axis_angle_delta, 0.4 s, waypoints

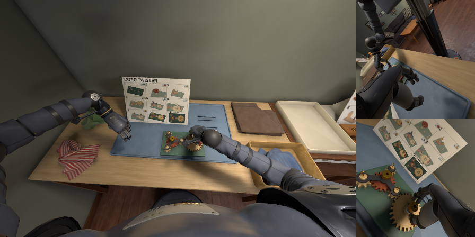R 433 -140 73, 0 0 -100, 99 14 0, 32, tips 13 23 124, 24 70 125, 6 70 125, -10 41 60, -22 40 54. L 460 240 145, 0 0 -100, 64 77 0, 38, tips 15 -21 124, 24 -73 126, 6 -74 125, -10 -41 66, -21 -39 60. Camera 124 -9 692, 60 -7 -79, -12 -99 0

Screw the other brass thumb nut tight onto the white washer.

right position: 0.1 -0.1 0.0; rotation: -0.02 0.00 1.00 9.8; gripper: 3.4; thumb: 0.1 0.0 0.1; index: -0.1 0.1 0.0; middle: 0.0 0.1 0.0; ring: 0.0 0.1 0.3; little: 0.1 -0.1 0.5
left position: 0.0 0.0 0.0; gripper: 3.8; thumb: 0.0 0.0 0.0; index: 0.0 0.0 -0.1; middle: 0.0 0.0 0.0; ring: 0.0 0.0 -0.1; little: -0.1 0.0 0.0
